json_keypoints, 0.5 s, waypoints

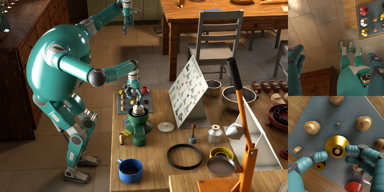R 499 -102 780, 4 -2 -100, -88 47 -5, 31, tips 0 -24 130, 12 24 131, -12 24 130. L 375 229 1114, 0 0 -100, 0 -100 0, 126, tips 0 75 145, 12 -74 147, -12 -74 147. Base. Camera 997 -1829 1871, -21 83 -51, 97 24 -2
{"right": {"points": [493.9, -99.6, 899.8, 521.4, -113.9, 781.1, 476.4, -89.9, 778.8], "thumb": [0.0, -24.2, 129.6], "index": [11.5, 23.6, 130.8], "middle": [-11.5, 24.4, 130.3]}, "left": {"points": [374.7, 229.4, 1234.3, 375.0, 156.1, 1114.4, 374.9, 302.2, 1114.2], "thumb": [0.0, 75.1, 145.4], "index": [11.5, -74.1, 146.5], "middle": [-11.5, -74.1, 146.5]}, "base": [0.0, 0.0, 0.000]}

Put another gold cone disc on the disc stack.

{"right": {"points": [493.7, -100.2, 890.4, 516.0, -111.9, 771.4, 480.9, -93.2, 769.7], "thumb": [0.0, -21.1, 129.1], "index": [11.5, 16.5, 130.4], "middle": [-11.5, 18.8, 130.3]}, "left": {"points": [375.1, 229.5, 1234.3, 375.1, 156.4, 1114.3, 375.0, 302.5, 1114.2]}, "base": [0.0, 0.1, 0.000]}
